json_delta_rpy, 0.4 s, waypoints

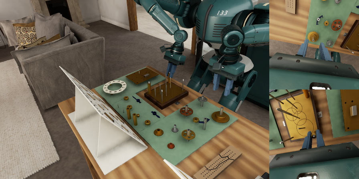R 348 -51 75, 36 0 -93, -1 -100 0, 15. L 395 288 172, 0 0 -100, 0 -100 0, 38. Base. Camera 976 634 621, -42 -72 -56, -82 56 -10

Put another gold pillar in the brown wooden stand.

{"right": {"position": {"x": 0.0, "y": 0.0, "z": -6.0}, "rotation": {"roll": -0.1, "pitch": 0.0, "yaw": 0.0}, "grip": 0.00}, "left": {"position": {"x": -0.1, "y": 0.0, "z": -0.3}}, "base": {"forward": -0.2, "left": 0.2, "turn_left": 0.0}}
